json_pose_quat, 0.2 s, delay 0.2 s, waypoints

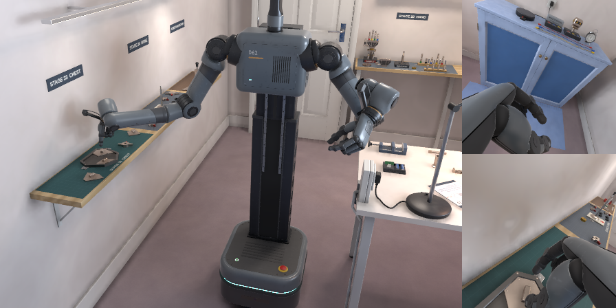R 252 -725 66, 14 -23 -96, -95 -31 -7, 18, tips 17 22 124, 26 70 125, 6 44 75, -13 41 66. L 517 284 306, 3 -82 -57, -90 -27 34, 8, tips 16 -29 123, 25 -63 125, 6 -44 75, -13 -40 67. Base. Camera 1762 294 887, -86 -24 -46, -27 96 1
{"right": {"position": [0.252, -0.725, 0.066], "rotation": [0.051, 0.800, -0.584, 0.126], "gripper": 0.018, "thumb": [0.017, 0.022, 0.124], "index": [0.026, 0.070, 0.125], "middle": [0.006, 0.044, 0.075], "ring": [-0.013, 0.041, 0.066]}, "left": {"position": [0.517, 0.284, 0.306], "rotation": [0.383, 0.754, -0.466, 0.259], "gripper": 0.008, "thumb": [0.016, -0.029, 0.123], "index": [0.025, -0.063, 0.125], "middle": [0.006, -0.044, 0.075], "ring": [-0.013, -0.040, 0.067]}, "base": [0.000, 0.000, 0.000]}

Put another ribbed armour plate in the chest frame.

{"right": {"position": [0.231, -0.721, 0.093], "rotation": [0.048, 0.825, -0.512, 0.234], "gripper": 0.019, "thumb": [0.016, 0.022, 0.124], "index": [0.025, 0.071, 0.125], "ring": [-0.013, 0.040, 0.065]}, "left": {"thumb": [0.016, -0.030, 0.123]}}
